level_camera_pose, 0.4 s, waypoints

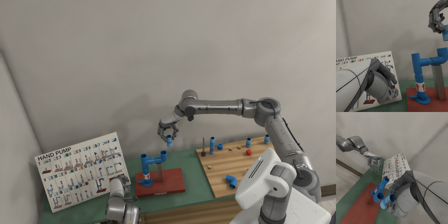R -51 993 1159, 0 100 -1, -100 0 -5, 18, tips 16 32 134, 26 66 136, 6 67 135, -11 47 60. L -267 1161 1020, 24 72 65, 45 51 -74, 12, tips 16 -37 134, 26 -64 135, 6 -65 135, -11 -44 71. Base. Camera 1300, -3 58 81, 100 6 0
R487748540500600499400500495018t500500500i500500500m500500500r500500500 L433790505524572565545551426012t500500500i500500500m500500500r500500500 B500500500

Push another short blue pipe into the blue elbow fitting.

R479752535499600499401499490004t500522493i498488496m499489496r500499500 L433790505524573565545551426012r500500499
